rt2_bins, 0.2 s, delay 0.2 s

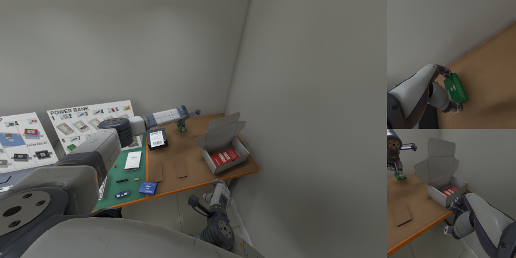R 339 19 101, 34 39 -86, 89 -42 17, 40, tips 15 20 124, 21 74 125, 4 74 125, -12 75 122, -27 77 109. L 703 303 55, -2 0 -100, -80 -60 1, 79, tips 15 -1 125, 24 -95 126, 7 -95 125, -10 -42 56, -22 -42 51. Base. Camera 127 25 692, 66 22 -72, 31 -95 0

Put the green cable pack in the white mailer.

0 128 128 128 128 128 128 150 128 128 128 128 128 128 128 128 128 128 128 128 128 128 128 95 115 133 128 127 127 84 128 128 128 128 128 128 128 128 128 128 128 128 128 128 128 128 128 128
